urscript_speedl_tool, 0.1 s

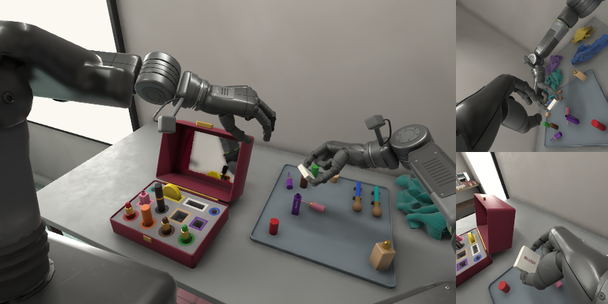R 204 407 552, -71 70 -9, -15 -2 99, 29, tips 15 16 124, 15 74 125, 7 46 63, -10 42 56, -22 41 51. L 58 278 506, 46 85 26, -89 43 16, 25, tips 15 -27 124, 24 -67 126, 6 -67 126, -10 -40 66, -21 -39 60. Base. Camera 559, 0 53 85, 100 0 0

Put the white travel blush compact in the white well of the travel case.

speedl(in_tool([0.039, 0.028, -0.008, -0.06, 0.24, 0.09]), a=5) # right
rq_move(219) # right
set_thumb([0.000, 0.000, 0.000]) # right
set_index([0.000, 0.000, 0.000]) # right
set_middle([0.000, 0.000, 0.000]) # right
set_ring([0.000, 0.000, 0.000]) # right
set_little([0.000, 0.000, 0.000]) # right
speedl(in_tool([-0.071, -0.086, 0.174, 0.30, 0.31, -0.44]), a=5) # left
rq_move(189) # left
set_thumb([0.000, 0.000, 0.000]) # left
set_index([0.000, 0.000, 0.000]) # left
set_middle([0.000, 0.000, 0.000]) # left
set_ring([0.000, 0.000, 0.000]) # left
set_little([0.000, 0.000, 0.000]) # left
set_base([0.000, 0.000, 0.00])
